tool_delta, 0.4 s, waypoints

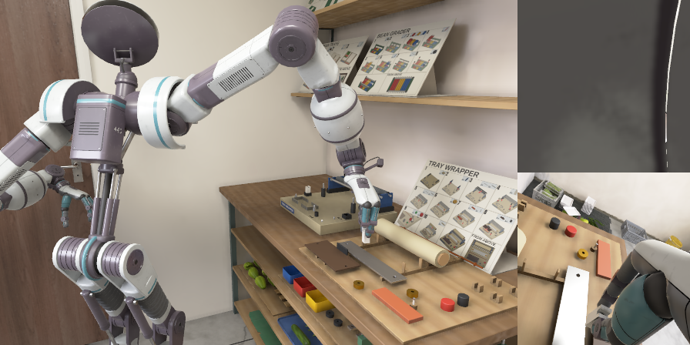R 321 450 1066, 0 100 -1, 5 -1 -100, 4, tips 21 40 153, 24 72 155, 9 56 79. L -773 553 1471, 17 89 -43, -98 19 2, 93, tips 21 -1 153, 30 -115 154, 6 -115 154. Base. Camera 1397, -1 24 97, 100 2 0

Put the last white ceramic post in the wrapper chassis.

R509424485501501447496t502515496i502486496m500500500 L500500500500500500501t500500500i500500500m500500500 B500500500
